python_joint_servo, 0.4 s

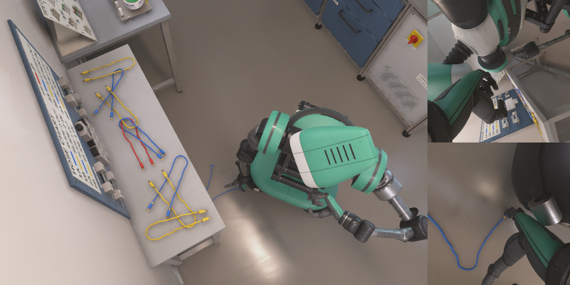R joints 32 20 -86 28 -23 -16 -24, 241 -334 73, 54 -53 -65, -41 51 -75, 96, tips 15 -36 106, 21 130 107, 3 130 108, -12 131 104, -30 123 86. L joints 78 62 -28 137 -37 58 60, 385 17 910, 35 -89 -30, 93 37 0, 14, tips 18 -26 106, 17 -68 108, 6 -43 74, -10 -40 66, -21 -39 60. Torso joints 22. Base. Camera 742 -187 2209, -32 -17 -93, -40 92 -2
right.servo_j([0.559, 0.343, -1.506, 0.488, -0.401, -0.279, -0.411])
right.gripper.move(0.096)
right.move_thumb(0.015, -0.036, 0.106)
right.move_index(0.021, 0.130, 0.107)
right.move_middle(0.003, 0.130, 0.108)
right.move_ring(-0.012, 0.131, 0.104)
right.move_little(-0.030, 0.123, 0.086)
left.servo_j([1.363, 1.074, -0.481, 2.388, -0.651, 1.020, 1.053])
left.gripper.move(0.014)
left.move_thumb(0.018, -0.026, 0.106)
left.move_index(0.017, -0.068, 0.108)
left.move_middle(0.006, -0.043, 0.074)
left.move_ring(-0.010, -0.040, 0.066)
left.move_little(-0.021, -0.039, 0.060)
torso.move(0.022)
base.move(0.000, 0.000, 0.000)

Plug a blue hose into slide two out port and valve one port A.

right.servo_j([0.556, 0.306, -1.491, 0.421, -0.462, -0.252, -0.364])
right.move_thumb(0.014, -0.037, 0.107)
right.move_index(0.020, 0.130, 0.107)
right.move_middle(0.004, 0.131, 0.108)
right.move_little(-0.031, 0.125, 0.082)
left.servo_j([1.365, 1.073, -0.481, 2.388, -0.651, 1.020, 1.054])
left.move_little(-0.021, -0.039, 0.059)
